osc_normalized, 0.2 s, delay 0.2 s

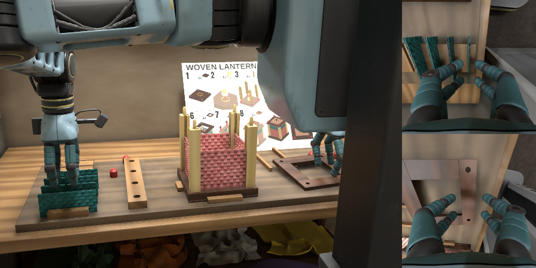R 350 -113 69, 2 0 -100, -98 -19 -2, 46, tips 19 -31 131, 19 31 131, -19 31 131, -19 -31 131. L 281 492 102, 0 0 -100, -100 -6 0, 18, tips 18 17 131, 19 -17 131, -19 -17 131, -19 17 131. Base. Camera -502 333 414, 95 -14 -28, -15 -99 0

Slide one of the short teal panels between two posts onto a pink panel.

[0.000, 0.000, 0.000, 0.000, 0.000, 0.000, 0.18, 0.000, 0.000, 0.000, 0.000, 0.000, 0.000, 0.000, 0.000, 0.000, 0.000, 0.000, 0.000, 0.001, -0.004, -0.097, 0.000, 0.000, 0.000, 0.84, 0.000, -0.023, -0.003, 0.000, 0.032, -0.006, 0.000, 0.021, -0.007, 0.000, -0.029, -0.006, 0.000, 0.000, 0.000]
